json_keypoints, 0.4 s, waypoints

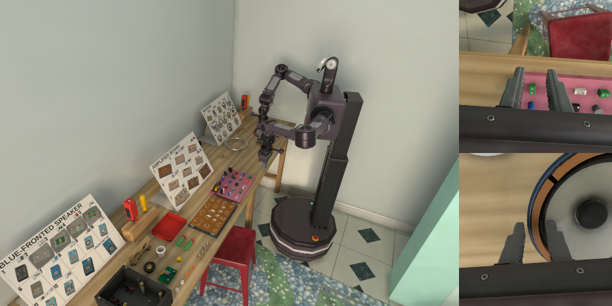R 411 -143 906, 1 0 -100, -30 -95 0, 26. L 363 280 930, 0 0 -100, 30 95 -1, 26. Base. Camera 376 1658 1964, 12 -82 -57, -99 -16 3
{"right": {"points": [409.9, -142.6, 1026.5, 417.8, -121.4, 906.4, 403.9, -164.8, 906.5]}, "left": {"points": [362.8, 280.1, 1050.0, 369.5, 301.6, 929.8, 355.5, 257.5, 930.1]}, "base": [0.0, 0.0, 0.000]}

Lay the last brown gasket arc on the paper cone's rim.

{"right": {"points": [413.2, -144.3, 1038.5, 420.1, -123.0, 918.4, 406.1, -166.4, 918.5]}, "left": {"points": [362.9, 280.9, 1050.0, 369.3, 301.6, 929.8, 355.3, 257.5, 930.3]}, "base": [0.0, -0.2, 0.000]}
